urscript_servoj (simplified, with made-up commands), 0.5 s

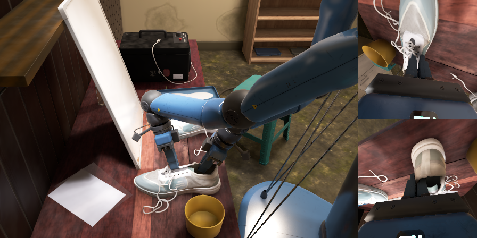R joints -44 -7 97 -15 -70 40, 394 15 57, 42 6 -91, -12 99 1, 8. L joints -24 35 42 -4 -103 -142, 487 48 77, -37 24 -89, 17 -93 -33, 9. Torso joints 497. Base. Camera 293 772 825, 19 -78 -60, -97 -25 1
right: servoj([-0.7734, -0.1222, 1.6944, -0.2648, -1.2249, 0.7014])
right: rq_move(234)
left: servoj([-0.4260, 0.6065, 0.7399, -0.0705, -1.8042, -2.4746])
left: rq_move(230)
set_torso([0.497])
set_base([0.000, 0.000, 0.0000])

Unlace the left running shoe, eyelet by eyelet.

right: servoj([-0.7705, -0.1231, 1.6862, -0.2633, -1.2167, 0.6999])
right: rq_move(255)
left: servoj([-0.4206, 0.5937, 0.7764, -0.0727, -1.8269, -2.4824])
left: rq_move(254)
